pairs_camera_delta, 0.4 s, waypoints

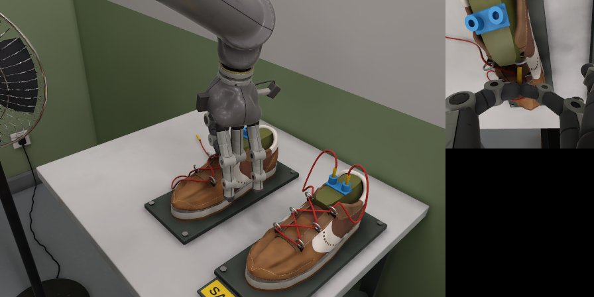R -1 13 787, -12 76 63, 41 62 -67, 0, tips 0 -11 158, 30 100 174, 0 8 161, -30 100 174. Camera 551, 3 -84 -54

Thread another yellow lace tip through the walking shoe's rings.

position x=+10 y=+2 z=+7 rotation rx=+0.9 ry=+1.1 rz=-0.7 thumb thumb_x=+0 thumb_y=+4 thumb_z=-2 index index_x=+0 index_y=+7 index_z=-4 middle middle_x=+0 middle_y=-7 middle_z=-4 ring ring_x=+0 ring_y=+8 ring_z=-4
